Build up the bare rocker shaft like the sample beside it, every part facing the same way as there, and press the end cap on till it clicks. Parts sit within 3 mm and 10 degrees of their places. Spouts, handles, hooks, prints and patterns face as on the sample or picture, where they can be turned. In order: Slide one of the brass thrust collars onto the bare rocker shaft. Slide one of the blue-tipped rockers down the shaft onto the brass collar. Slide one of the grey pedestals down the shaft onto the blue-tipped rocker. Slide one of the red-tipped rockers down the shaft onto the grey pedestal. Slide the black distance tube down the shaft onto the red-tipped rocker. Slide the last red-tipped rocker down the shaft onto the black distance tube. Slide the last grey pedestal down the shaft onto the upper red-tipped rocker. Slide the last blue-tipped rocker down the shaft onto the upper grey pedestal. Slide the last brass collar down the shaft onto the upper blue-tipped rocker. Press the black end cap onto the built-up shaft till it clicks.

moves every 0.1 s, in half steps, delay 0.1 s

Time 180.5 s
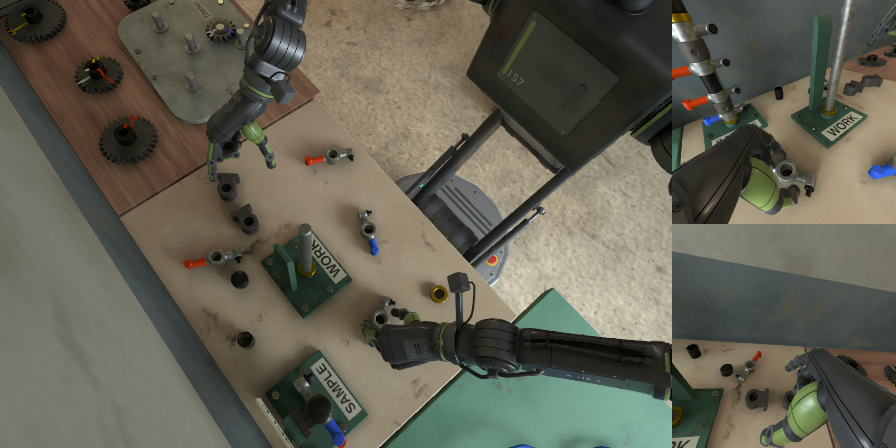C568 R465665342512591459404500472061t515495624i515599625m506544574r490541566l479539560e495611445 L529694282482586547593500536025t515481624i515425625m507456574r490460566l479461560e626614255

Lt500497500i500505500e504510499
Lt500497500i500505500
Li500505500
Lt500497501i500501500
Lt500497501
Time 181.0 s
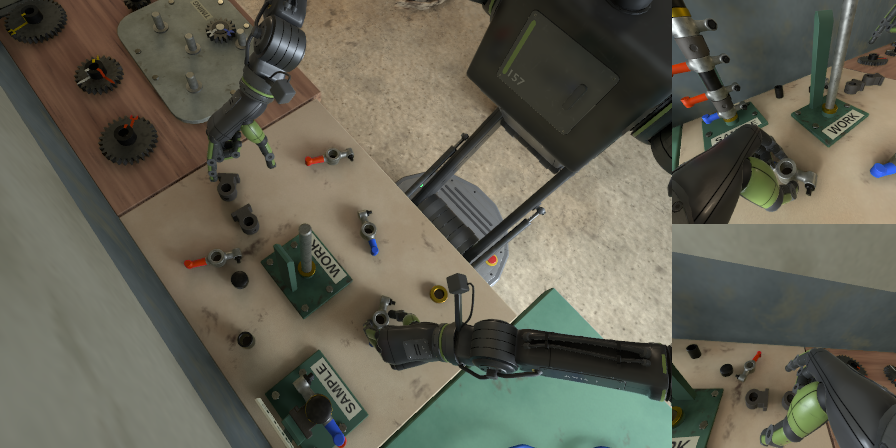C568 R465665342512591459404500472061t515495624i515599625m506544574r490541566l479539560e495611445 L529695282482586547593500536017t515476624i515432626m507456574r490460566l479461560e627616255

Lt500496500
Li501507499r500500499
Lt501492498i502513497m500500497r500500497l500500498
L500494502t501488496i502518495
L500476502t501487496i502515495m500500497r500500497l501500497e506498499
L499452506500496500500t501485496i502515496m500500497r500500497e514494499
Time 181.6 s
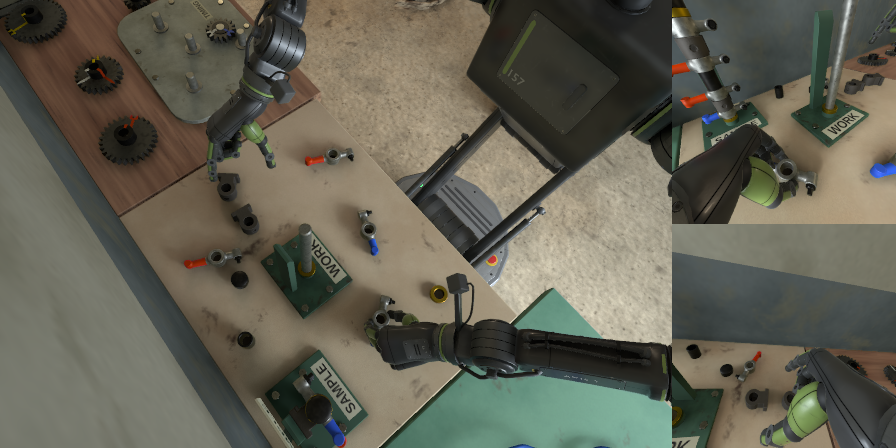C568 R465665342512591459404500472061t515495624i515599625m506544574r490541566l479539560e495611445 L529695282482587547593500536014t515474625i515435625m507456572r491460564l479461558e627616255

L490432512500486500500t501484496m500500497l501499497e510486500
L480418521500476500500m500500497r499500497
L471410525500468500500m500500497r499500497l500500498
L466408528500462500500m500500497l500500498
L464408530500462502500m500500497r500499497l500500498
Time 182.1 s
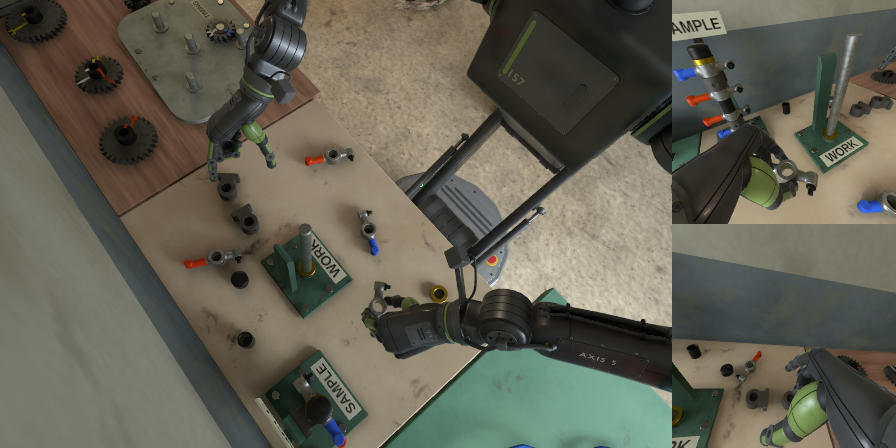C568 R465665342512591459404500472061t515495624i515599625m506544574r490541566l479539560e495611445 L526680285476587544588500548014t515474624i515435625m507456568r490460560l479460555e629613255

L466408528500462502500e455458514
L466410528502462500500m500499497l500499498
L466408530502462500500
L466410530500462500500r500499499
L466410530500462500500e435440541
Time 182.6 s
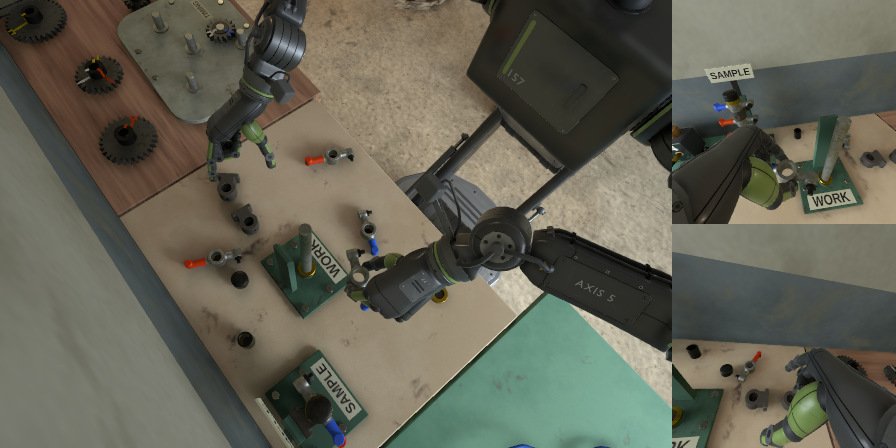C568 R465665342512591459404500472061t515495624i515599625m506544574r490541566l479539560e495610445 L514653292461586532563500578014t515474624i515435625m507455563r490459557l478459552e616602259

L464414530500462500500e432438550
L461420533500464500500t502485496r499499499l500499499e430444558
L455438536500466500500e423458565
L450462538500470500500e423474565
L460494531500482500500e440492550
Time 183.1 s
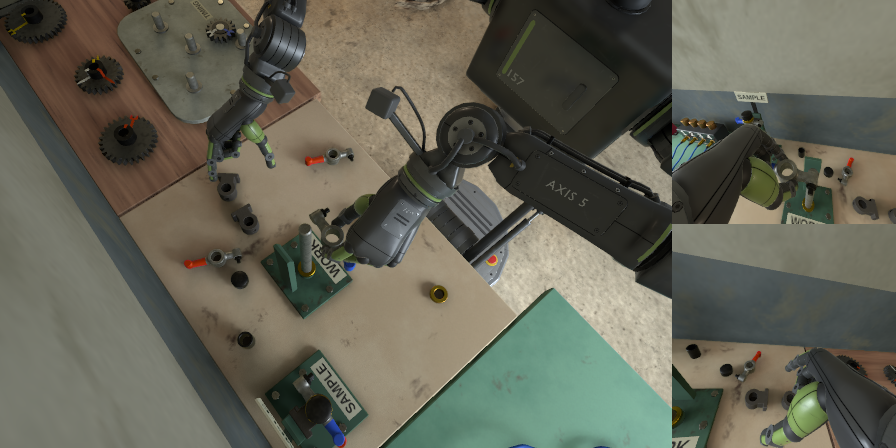C568 R465665342512591459404500472061t515495624i515599625m506544574r490541566l479539560e495611445 L502632301453587517533500594014t515474624i515435625m507455563r490458556l478458551e598588273

L474516520500492500500
L489516506
L500502502500500502500
hold
hold
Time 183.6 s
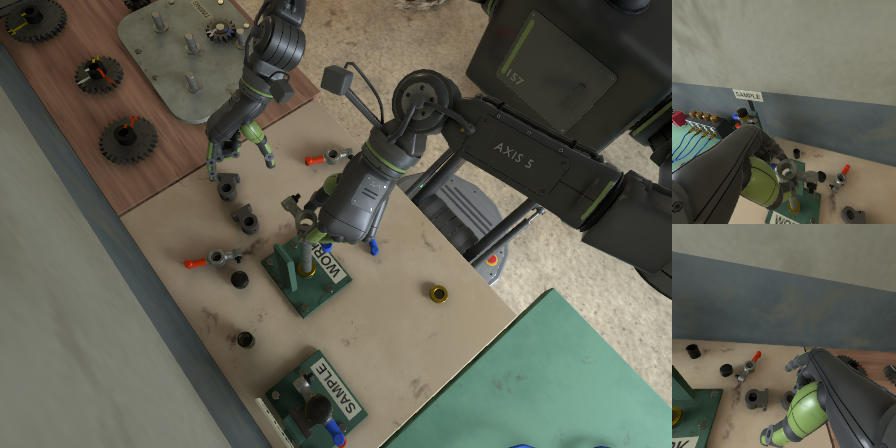C568 R465665342512591459404500472061t515495624i515599625m506544574r490541566l479539560e495610445 L495634305452587512524500597014t515474624i515435625m507455563r489458556l478458551e589587281

hold
hold
L502498498
L503496496
hold
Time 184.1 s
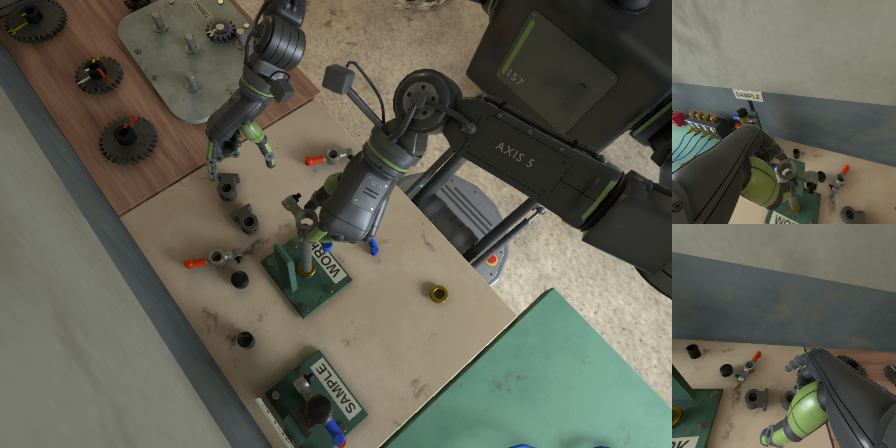C568 R465665342512591459404500472061t515495624i515599625m506544574r490541566l479539560e495610445 L495634306451587512524500597014t515474624i515435625m507455563r489458556l478458551e589587281

L504496499
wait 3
Rt500498500i500502500
Rt500495500i500505499
Rt500494499i500506498
Rt500495499
hold
hold
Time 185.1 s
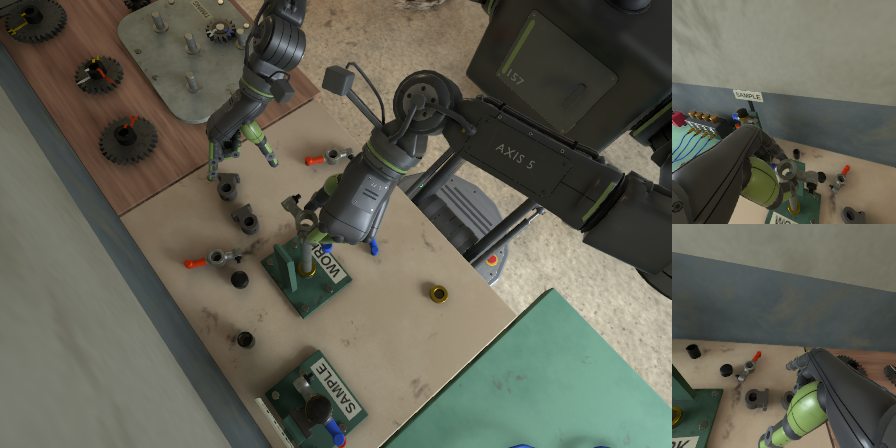C568 R465665342512591459404500472069t514488623i515601625m506544574r490541566l479539560e495610445 L495634305451587512524500597014t515474624i515435625m507455563r489458556l478458551e589587281

Rt501499500
hold
Rt500504501i500497500
Rt500512501i500489500 L502502498500504500500
Rt500513501 L500506498500508500500
Rt500511500 L500508498498508500500
Rt500510499i500492499 L502506500498506500500
Rt500512500i500489500 L502510500500504500500
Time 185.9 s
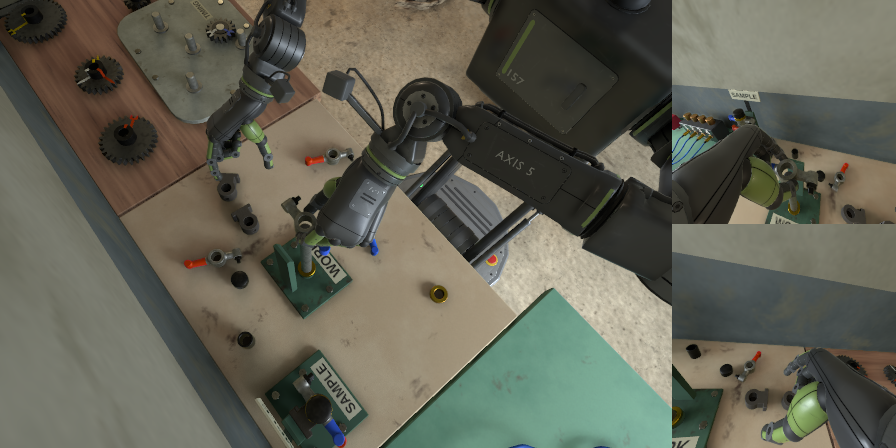C568 R465665342512591459404500472051t515501624i515590625m506544574r490541566l479539560e495610445 L495635305452587514528500596014t515474624i515435625m507455563r489458556l478458551e589589280

Rt500508500i500499500 L504516501
Rt500506500i500495500m500500499r500500499 L504532501
Rt500502500m500500501r500499500 L502548498
Rt500503500m500500501 L502568498e487532495
Rt500501500i500499500 L502580498e484536497
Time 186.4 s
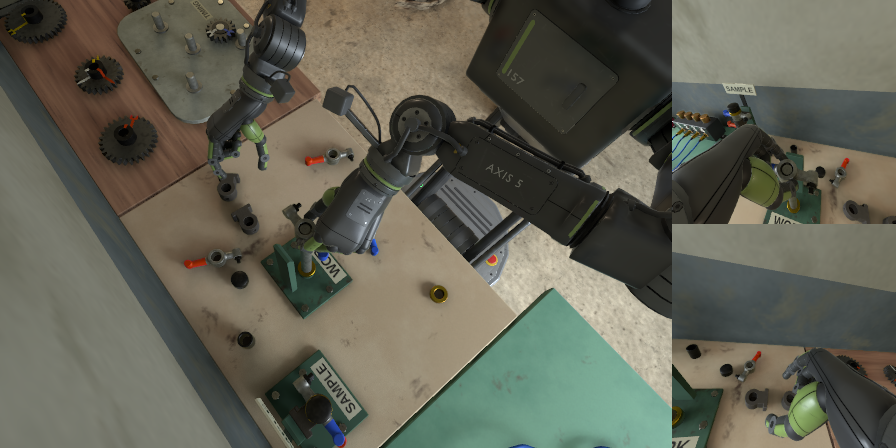C568 R465665342512591459404500472036t515512624i515581625m506544574r490541566l479539559e495610445 L495643305453587515530500595014t516474624i515435625m507455563r489458556l478458551e588593278

Rt500507500i500494500m500500498r500500499l500500499 L502588500t500485496r500499500e484542497
Rt500501500i500498500m500500499r500501500l500501500 L502590498e482550499
Rt500507499i500492499m500500498r500500499l500501499 L502590498e482550501
Rt500499500i500502500m500500501r500500501l500500501 L504588499
Ri500503500 L502586498
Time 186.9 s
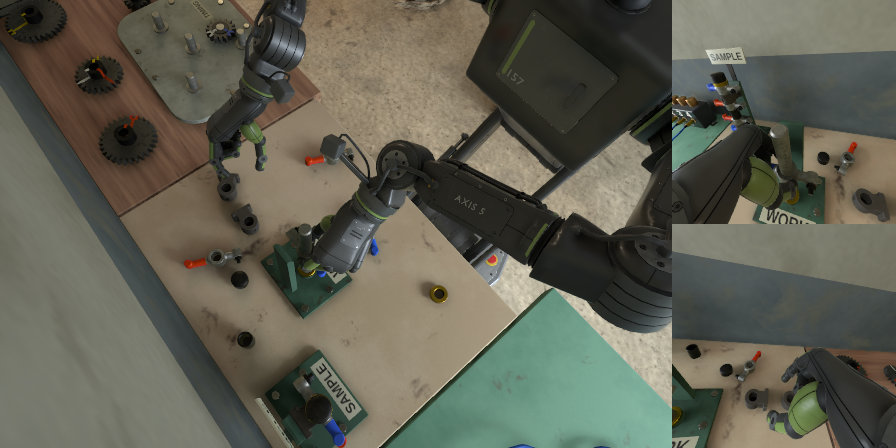C568 R465665342512591459404500472028t515516624i515575625m506544573r490540566l479539559e495611445 L495667305453587515530500595014t515474624i515435625m507455563r490457556l478458550e584604278

L502582498e490570498
L502562498e492564501
L502544498t501488497i502511497e498552498
L502522498t500495499i500504499e500532500
Lt500501500i500499500
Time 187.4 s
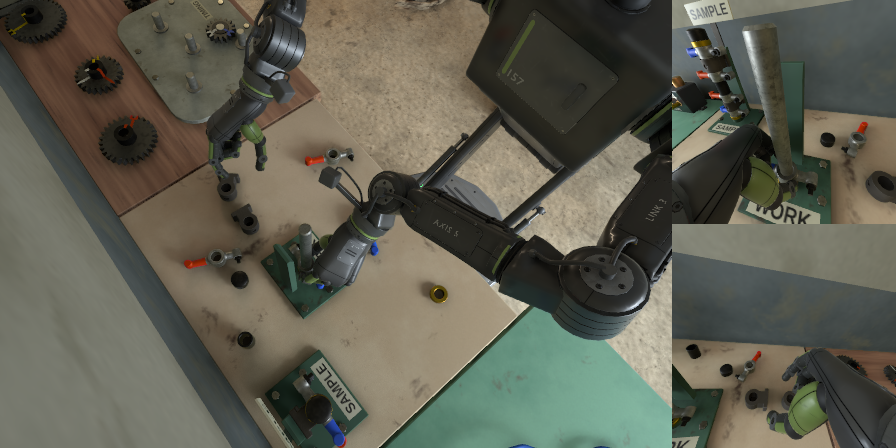C568 R465665342512591459404500472031t515516624i515578625m506544574r490540567l479539560e495611445 L495686305453587515530500595014t515475624i515435625m507455563r490457556l478458550e582620277

Lt500503500i500497500
L502500500t500504500i500495500
Lt500506500i500491500m500501505r500500503l500501501
L504498501i500493500m500502507r500503506l501502505
Lt500501500i500496500m499501509r500501504l500502504
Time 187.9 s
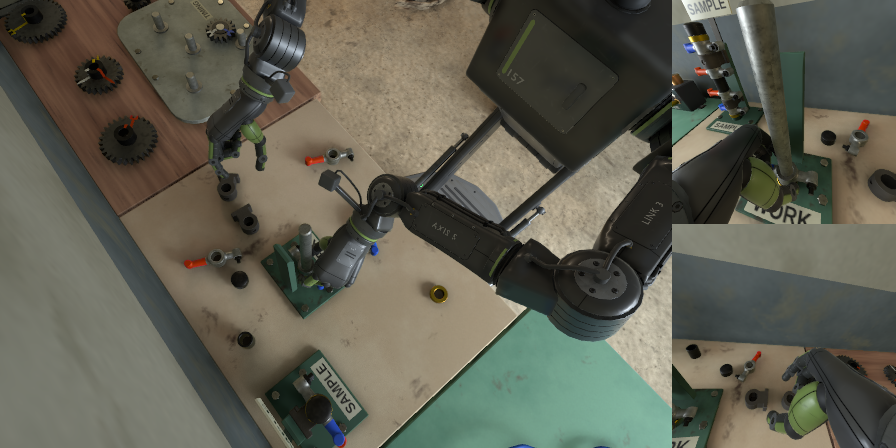C568 R465665342512591459404500472031t515516624i515578625m506544574r490540567l479539560e495610445 L494687305452587515530500595022t515479624i515430625m507456563r490457556l478458551e582621277

Lr500502506l501501506
Lm500499504r500501505
R504496499 Lm500500502l501500504
Lm500500502
Lr500500501
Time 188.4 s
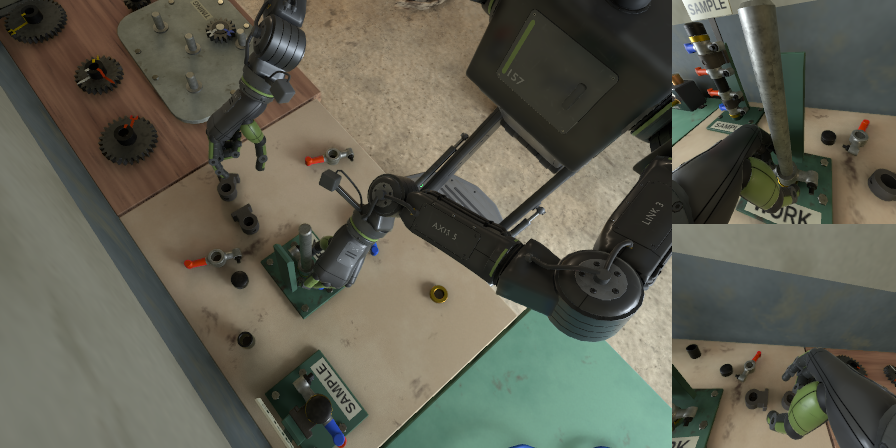C568 R465665342512591459404500472031t515516624i515578625m506544574r490540567l479539560e495610445 L495687305452587515530500595024t515481624i515426625m506457573r490460565l479461558e582621277

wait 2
R496504501508500501500 L506474499
R487512504515500505500 L514452499
R479520504523500506500 L542446494500502500500
R475528505529502507500 L570456497500504500500t500504500i500496500e545464464
R475530505533502510500 L573462524500512500500e538468472
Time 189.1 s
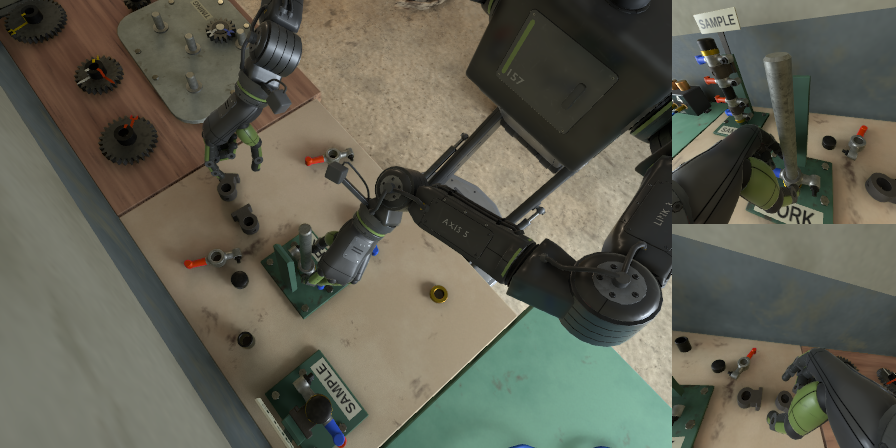C568 R463667343510594466404500472031t515516624i515578625m506544574r490540567l479539560e494610441 L497681305452587515530500595024t515481624i515426625m506457574r490460566l479460559e586617274

R475530505533500510500 L563466554500518500500e518474489
R472534507531500510500 L552468569500520500500e509480496
R476538508527500509500 L543472567500518500500e502480500
R487538506517500505500 L533480551500514498500
R496532501 L524484535500510500500
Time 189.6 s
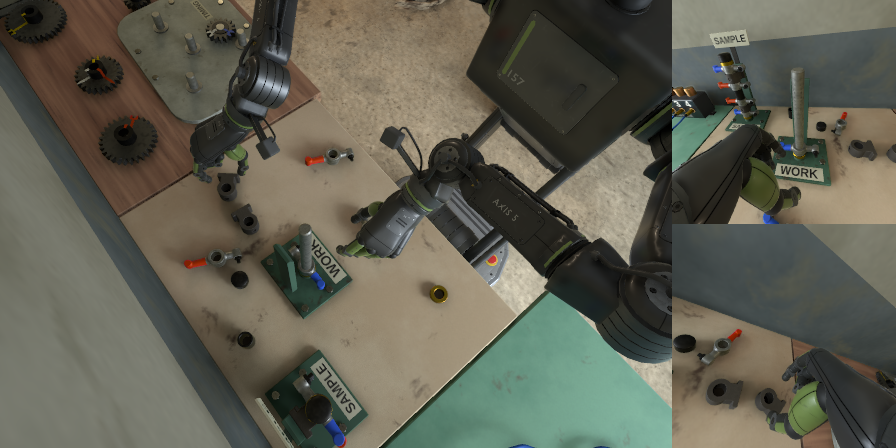C568 R455677346502600494404500473031t515516624i515578625m506544574r490540567l479539560e492609428 L513672316454587521543501590030t515484624i515422625m506457574r490460566l479460559e591610270

R500520500e498504487 L515492519500506500500
hold
hold
R504496499502502500500
hold
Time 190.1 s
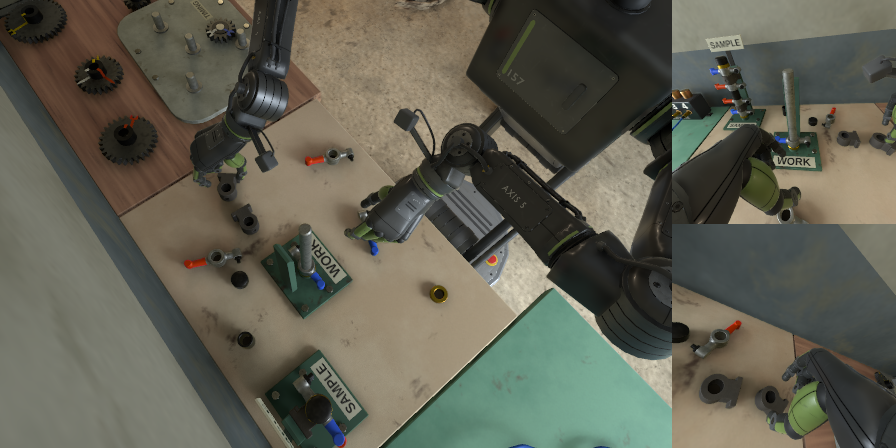C568 R453683346501600499404500472031t515516624i515578625m506544574r490540567l479539560e492610426 L517669322456587524548501588030t515484624i515422625m506457574r490460566l479460559e591609271

R502498500500500500500
R502498500
hold
R504500501
R504514499500502502500
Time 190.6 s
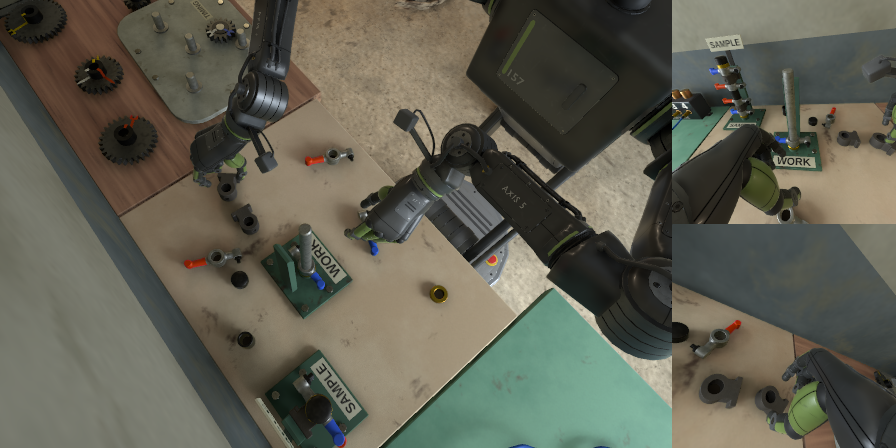C568 R453683346501600500404501473031t515516624i515578625m506544574r490540567l479539560e492610425 L517669322456587524548500588030t515484624i515422625m506457574r490460566l479460559e591609271

R502532498500504502500
R502538498
R502532500t500505500i500495500
R502518500
Rt500505500
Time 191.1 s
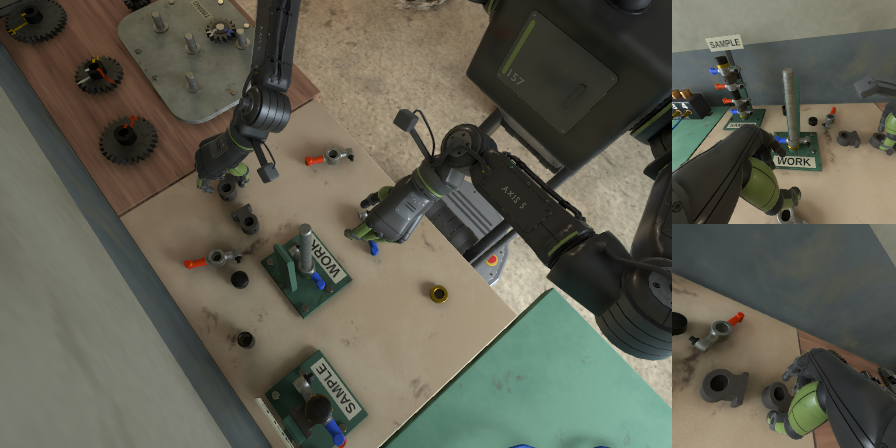C568 R453691346500600500403500475030t515516624i515577625m506544574r490540567l479539560e491614424 L517669322456587524548500588030t515484624i515422625m506457574r490460566l479460559e591609271

R502498498t500504500i500495500
Rt500504500
Rt500504500i500496500
Rt500504500i500495500
Rt500504500
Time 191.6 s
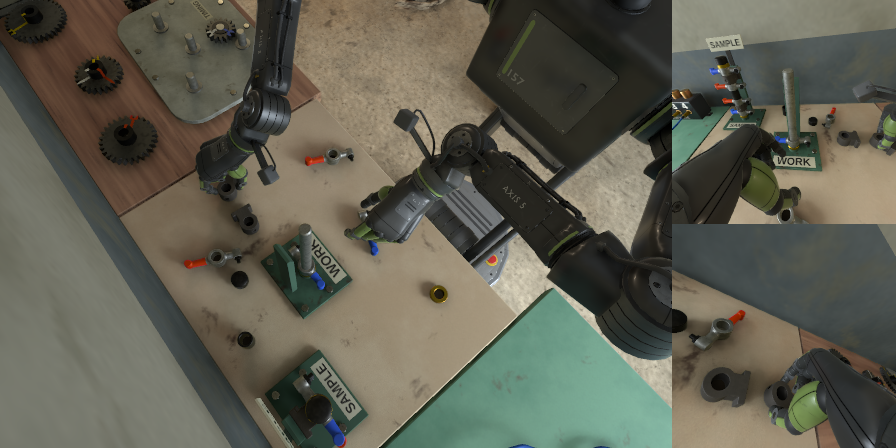C568 R453692346500600500403500475019t515523624i515571625m506544574r490540567l479539560e491614423 L517669322456587524548500588030t515484624i515422625m506457574r490460566l479460559e591609271

Rt500505499i500495499r500500499
R504498501t501517495i502483495m500500497r500500497l500500498
Rt503528490i504472490l501500497
R502494500t503531488i505470488m500500497r500500497
R502472500t503531488i505469487m500500497r500500497l501501497
R504450501500498500500m500500497r500500497
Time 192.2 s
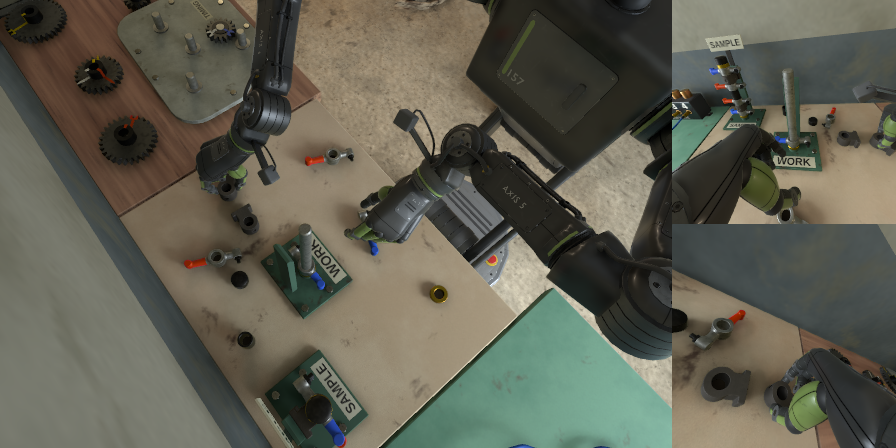C568 R453692346500600500403500475015t516526624i516569625m506544571r490540564l479539557e491614423 L517669322456587524548500588030t515484624i515422625m506457574r490460566l479460559e591609271

R514446499500490500500t504530489i500468487m500500497r500500497l501500498e504472513
R527456499500480500500t506530489m500500497r500500497l500500498
R537472499500472500500
R541488499500466500500t507531488m500500497r500501497l500500498
R543496498500462500500
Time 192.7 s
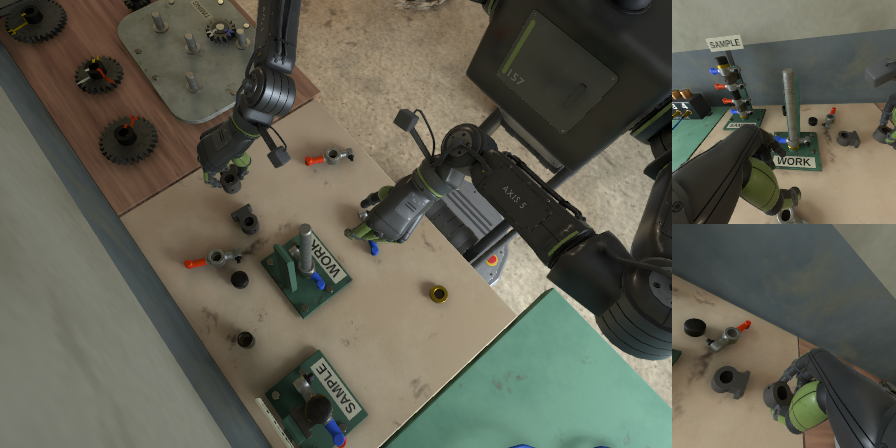C568 R458682346500600500407500462015t514527624i517568625m506544567r490540559l479540554e492609429 L517669322456587524548500588030t515484624i515422625m506457574r490460566l479460559e591609271

R543496498500462500500m500500497l500501498
R543496498500462500500
R543496498500462500500m500501498r499501499e504498521
R543496500500462500500e505496519
R545496500500462500500t503531488l500501499e505496519
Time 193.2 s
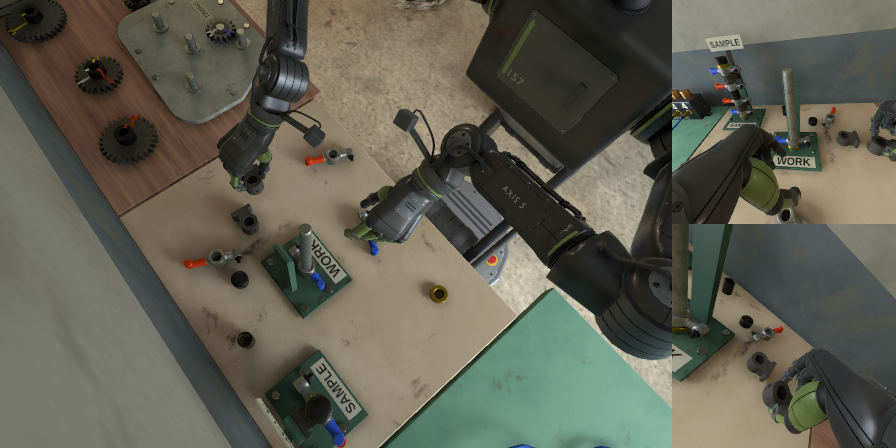C568 R469682346500600500426500432015t517526624i517568625m506544563r490541557l479541552e493609436 L517669322456587524548500588030t515484624i515422625m506457574r490460566l479460559e591609271

R545496500500462500500r500501499e504498513
R545496498500462498500e504494513
R543496498500462498500
R543496500500462500500
R543496500500462500500
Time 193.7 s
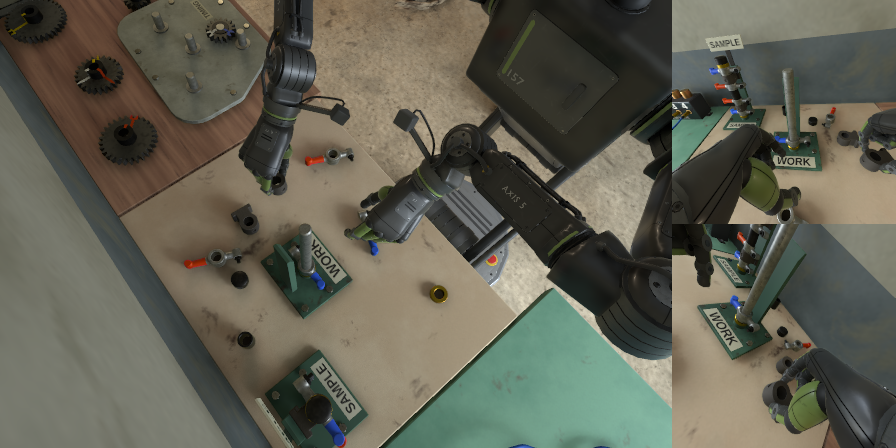C568 R480682345500600500455500411016t517526624i517568625m506545563r490542556l478542551e494608440 L517669322456587524548500588030t515484624i515422625m506457574r490460566l479460559e591609271

R545496498500462500500
R545496498500462500500
R545496498500462500500
R543496500500464500500
R541500499500466500500e498504491
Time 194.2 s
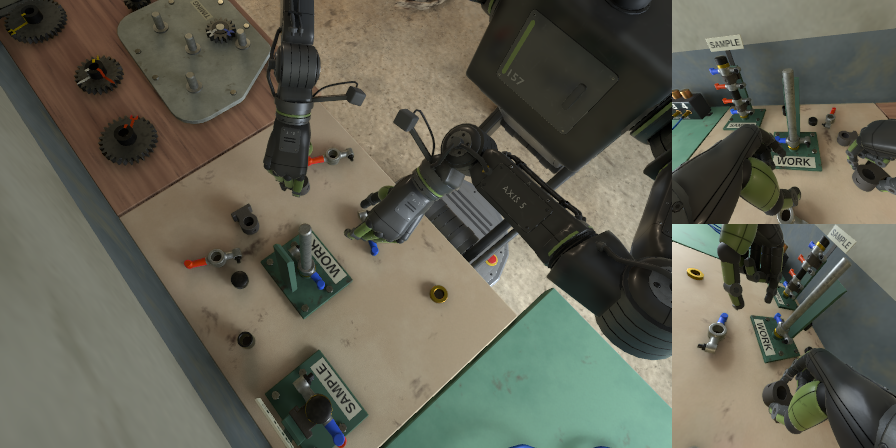C568 R491682345500600500488500401016t517526624i517568625m506545563r490542556l478542551e495609441 L517669322456587524548500588030t515484624i515422625m506457574r490460566l479460559e591609271

R533518500500472500500e496508489
R522538500500482500500e494516487
R512544500500492500500e494520487
R504536499500496500500t502524492i502476492r500501500e495514485
R502520500t500508498i500492498r500501500
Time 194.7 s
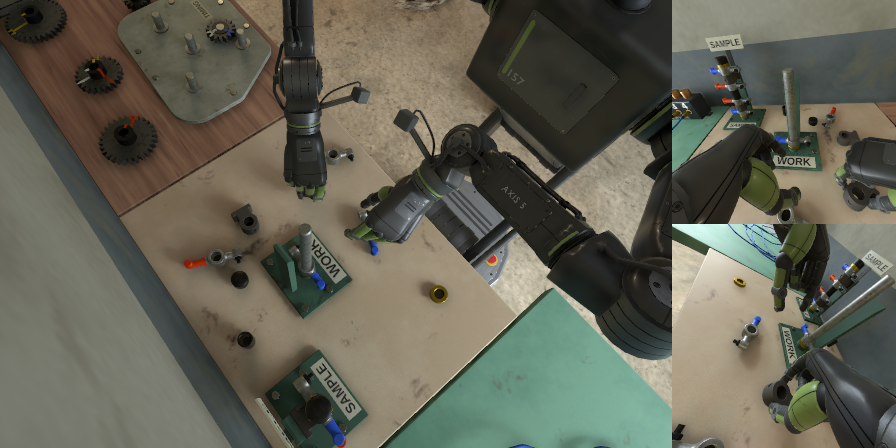C568 R498689345500600500510500400016t517526624i517568625m506545563r490542556l478542551e494612439 L517669322456587524548500588030t515484624i515422625m506457574r490460566l479460559e591609271

R502506500t500499500i501501500r500499500
Rt500497500i502503500r500499500
Rt500495500i501505500
Rt499491500i500508500m500499505r500499504l500499504
Rt499493500i499506500m500499506l500499503
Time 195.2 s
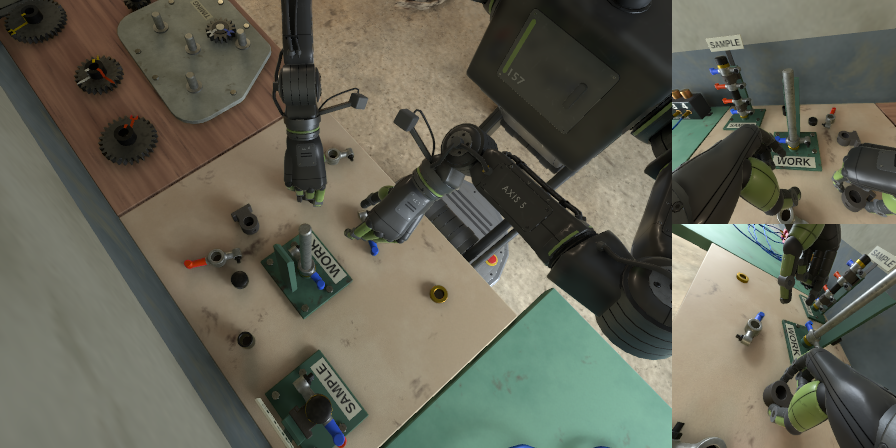C568 R497692345500600500510500401021t517523624i517572625m506545563r490542556l478542551e493613438 L517669322456587524548500588030t515484624i515422625m506457574r490460566l479460559e591609271

Rt499496500i499502500m500500506r500499507l501498506
R504494501t499500500i499499500m500500506l500500503
R502470500500502500500i499499500m500500505r500500504l500500503
R495446503500506500500t499502500m500499504r500500503l500499503
R478444510500518500500t499501500l500500502
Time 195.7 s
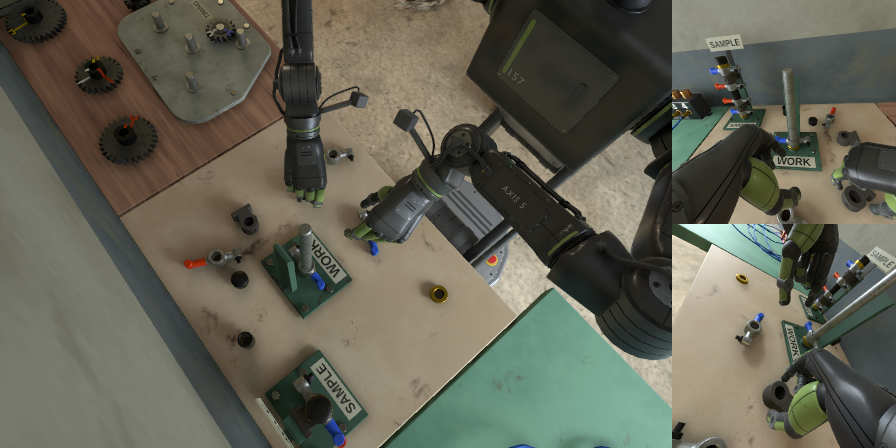C568 R497689345500600500510500400028t516517624i515576625m506544572r490541564l478540557e493612439 L517669322456587524548500588030t515484624i515422625m506457574r490460566l479460559e591609271

R460452519500530500500m500500501
R447460523500536500500l501500501
R445462522500538500500
R447462521502538500500e510480520
R447462521502538502500
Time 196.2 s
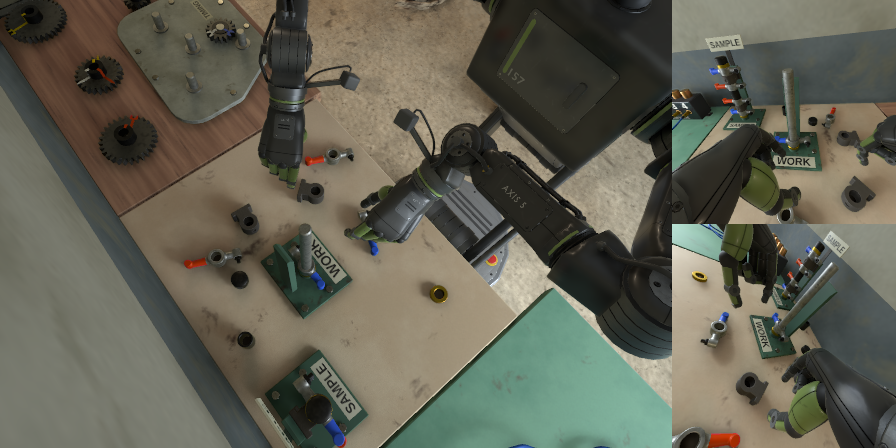C568 R486677350501600499484500401027t515518624i515576625m506544574r490540566l479539559e496608447 L517669322456587524548500588030t515484624i515422625m506457574r490460566l479460559e591609271

R447462521502538502500
R447464523500536500500 L501498504
R445462522500536500500 L486506522
R447464523502538500500 L468516543
R447462523502538502500 L450526562
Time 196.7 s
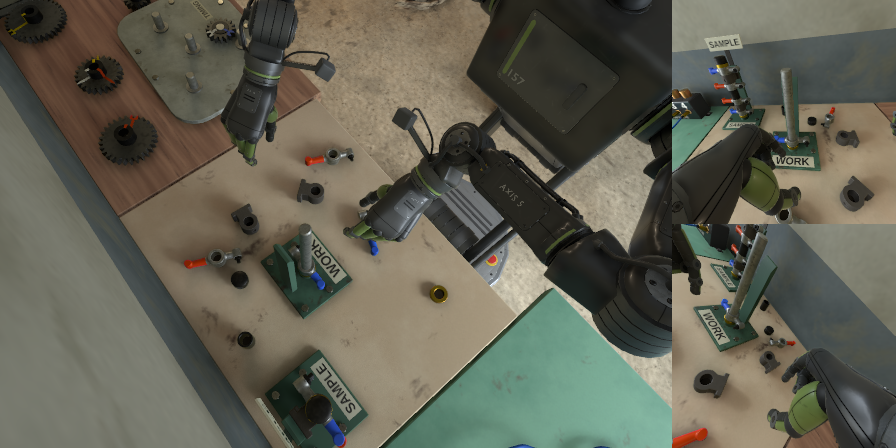C568 R471667356501600500451500413027t515518624i515576625m506544574r490540566l479539560e499605451 L516670324456587524548500588030t515484624i515422625m506457574r490460566l479460559e589609272

R447462523500538502500 L441530575e431548565
R447462521500536500500e503482496 L441534577e434554569
R447462521502536500500e500478488 L446536569e449560566
R450462519502536502500e498480487 L465536546502500502500e470562541
R456468518502534502500e498486487 L486538522e490562523
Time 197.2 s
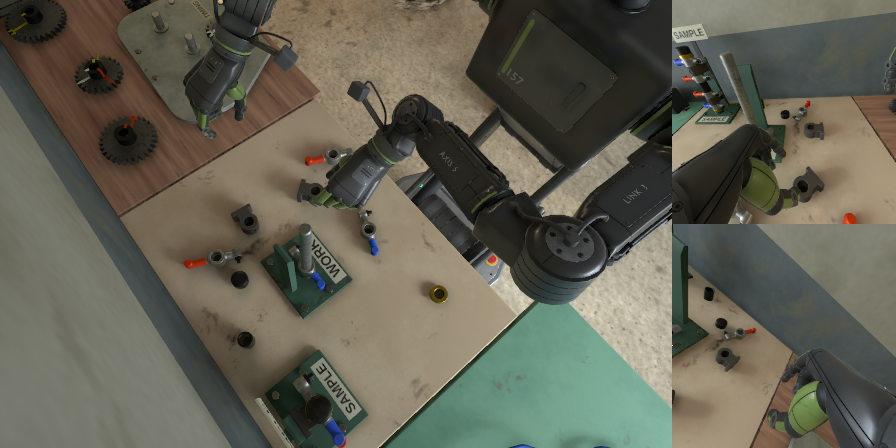C568 R457659361501600500426500433027t515518624i515576625m506544574r490540566l479539560e499601450 L502678341457587524548500588030t515484624i515422625m506457574r490460566l479460559e572622289

R467472512500526500500 L499522506e499536508
R478480510500518500500 Le499514504
R489488506 L502498498
hold
hold
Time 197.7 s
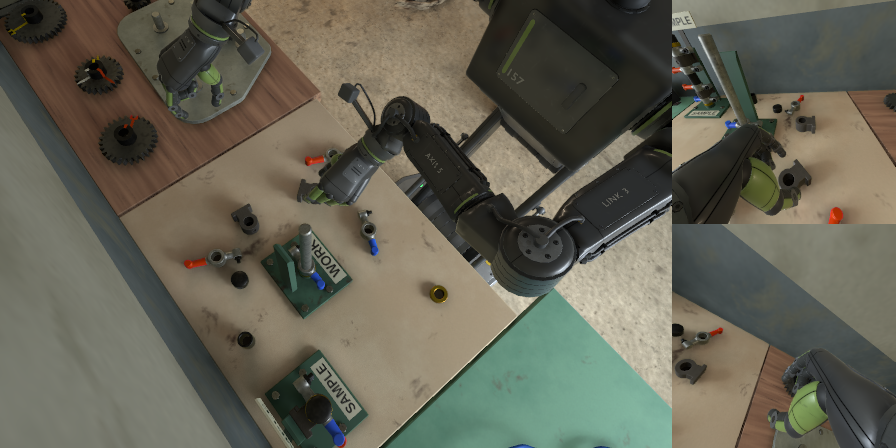C568 R447652365500600500412500453027t515518624i515576625m506544574r490540566l479539560e499598448 L498684346456586524548500588030t515484624i515422625m506457574r490460566l479460559e571630292

hold
hold
hold
L504512503500502500500e502520502
L503526505500506500500e506542503
L504530503e510548500
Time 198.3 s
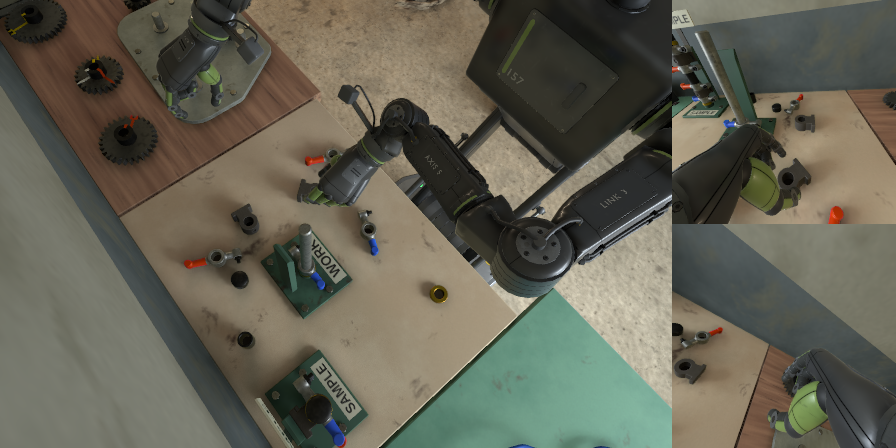C568 R447652366500600500412500452027t515518624i515576625m506544574r490540566l479539560e499598448 L498686346457587525549500587030t515484624i515422625m506457574r490460566l479460559e571631292

L504526501500502500500e508538503
L504524501e505532505
R504498501 L504520501t500494500i500505500e505528505
L502512500e504518503
Li500505500
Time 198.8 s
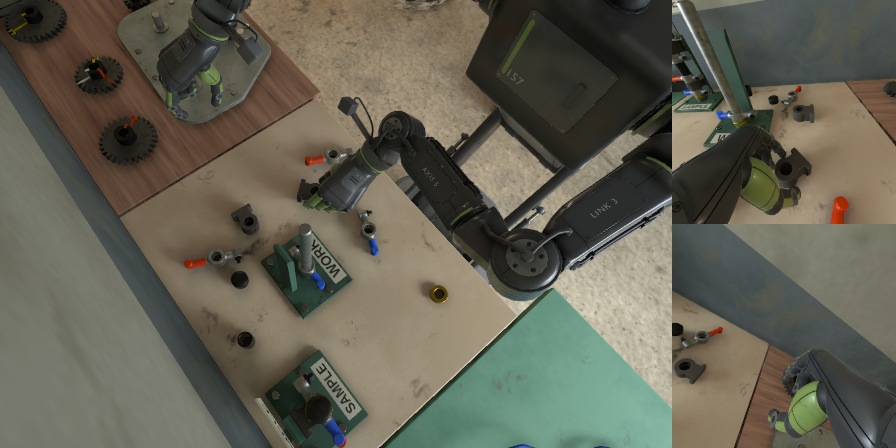C568 R447652366500600500412500452027t515518624i515576625m506544574r490540566l479539560e499599448 L499693347457587526551500586026t515482624i515424625m506457574r490460566l479460559e574642292

Lt500496500i500505500
Lt500496500i500505500
Li500505500
Lt500496500i500505500
Lt500499500i500502500
Lt501488497i501513497m500500499r500500499l500500499
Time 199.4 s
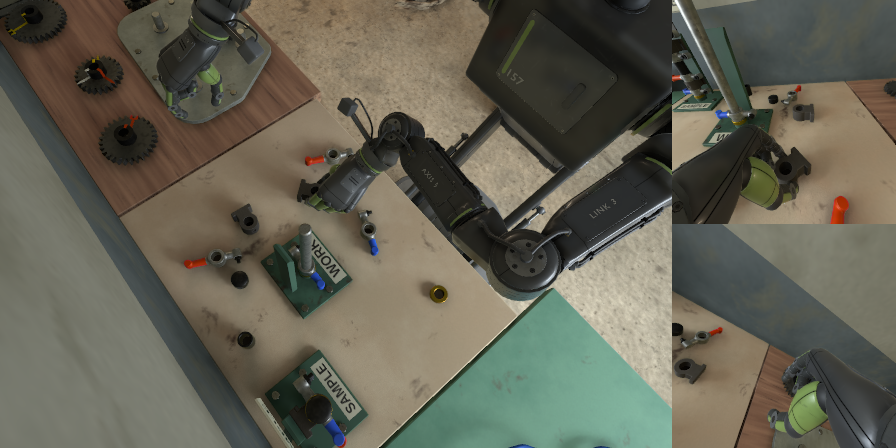C568 R447652366500600500412500452027t515518624i515576625m506544574r490540566l479539560e499599448 L499694347457587526551500586018t515476625i515431626m506457574r490460566l479460559e574642292

Lt502476493i503524492m500500497r500500497l500500497
Lt503468488i505531487
L502494498m500500497r500500497
L504476499t504467488i506532487m500500497r500500497l501499498
L503454494500496500500t504468488m500500497l501499498
L503434486500488500500m500500497r500500497l501499498
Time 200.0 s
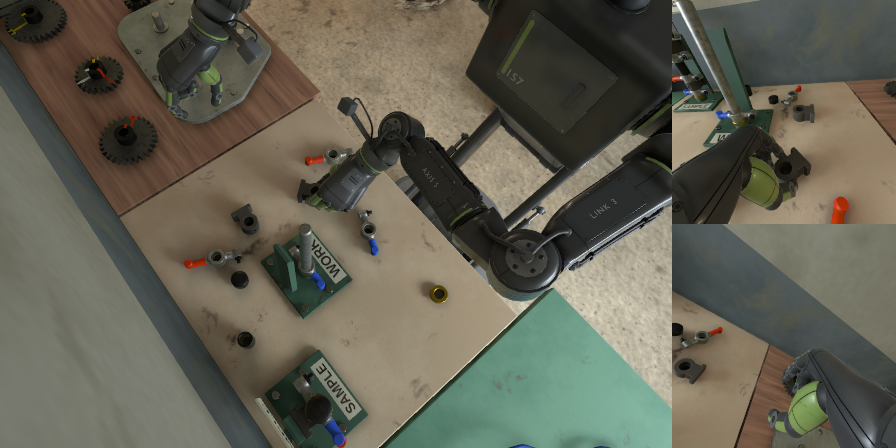C568 R447652366500600500412500452027t515518624i515576625m506544574r490540566l479539560e499599448 L499692347457587526550500586015t514474624i515433625m506457570r490460562l479460556e574642292

L502422476500478502500m500500497r500499497l500500498e489464502
L502414468500470502500e487458506
L501410464500466500500m500500497r500499497l500500498e486458508
L499410461500466500500e486444508
L499410459500464500500e486412508
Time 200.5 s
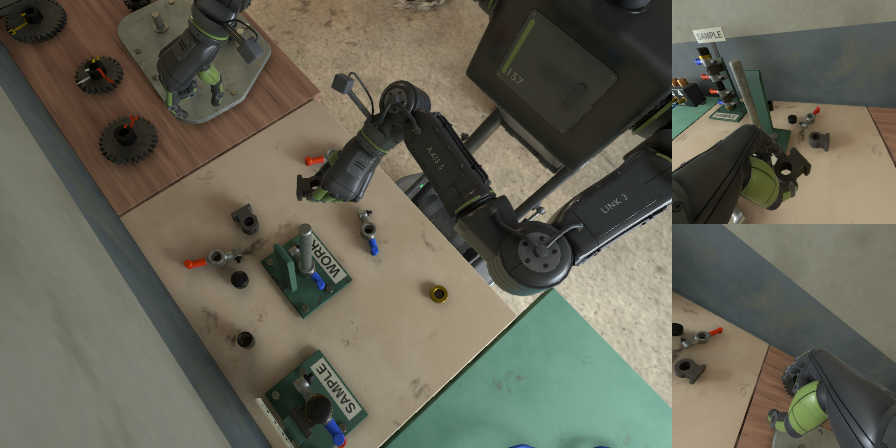C568 R447652366500600500412500452027t515518624i515576625m506544574r490540566l479539560e499599448 L498672339453587516531500595015t515474624i515433625m506457566r490459558l479460553e571632292

L499408459500464500500m500499498r500499499l500499499e490402512
L499410459500464500500e495406515
L500410457500466502500e501404518
L499414451500464502500m500499499r500499499e507410520
L500418445500464500500e506428521
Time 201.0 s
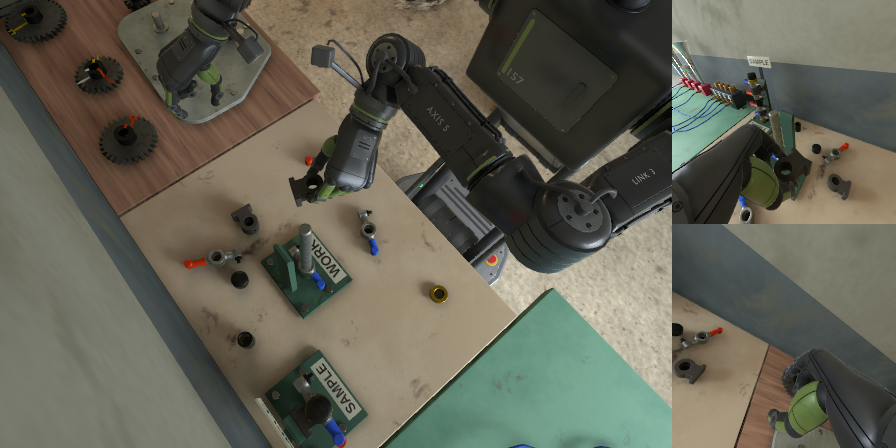C568 R447652366500600500412500452027t515518624i515576625m506544574r490540566l479539560e499598448 L497649327450587500499500600015t515474624i515433625m506456563r490458557l478458551e570608295

L498422443500466500500e505450519
L497434438500468500500e504468513
L498452436500470500500e504474511
L500480447500482502500e505476505
L501506464498492502500e505492497
